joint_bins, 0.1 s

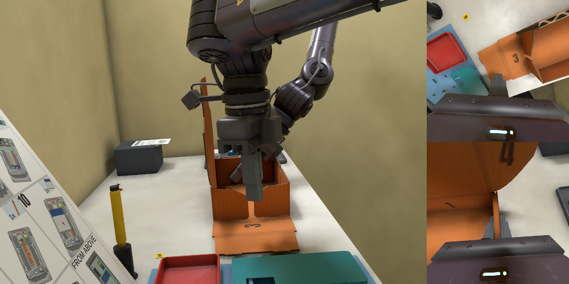R joints 8 52 -78 89 27 -31 68, 389 -265 25, 66 -1 -75, -2 -100 -1, 9. L joints 21 14 -46 78 -77 -64 89, 374 44 83, -2 -2 -100, -49 -87 2, 0. Torso joints 943. Base. Camera 417 639 278, 2 -98 -19, -100 0 -8

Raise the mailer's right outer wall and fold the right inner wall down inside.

128 129 128 128 127 129 129 17 123 132 129 127 145 129 132 0 128 128 128 128
